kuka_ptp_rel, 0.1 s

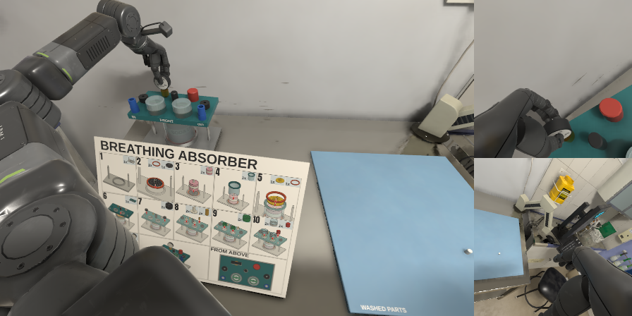R joints 121 66 -61 94 89 -114 28, 366 -386 483, 0 0 -100, 100 0 0, 96, tips 15 -12 123, 21 106 124, 4 106 125, -13 107 122, -28 104 102. L joints 94 86 -80 69 76 -67 17, 421 704 215, 1 -1 -100, -83 -55 0, 13, tips 15 -30 124, 24 -58 126, 6 -59 125, -10 -43 56, -22 -42 51. Torso joints 380. Base. Head 41 45. Camera 52 55 552, 53 46 -71, 66 -75 0

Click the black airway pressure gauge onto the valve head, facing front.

L: PTP_REL {A1 -0.31, A2 0.16, A3 -0.14, A4 0.07, A5 0.16, A6 0.42, A7 0.01}
L: GRIP(0.1)
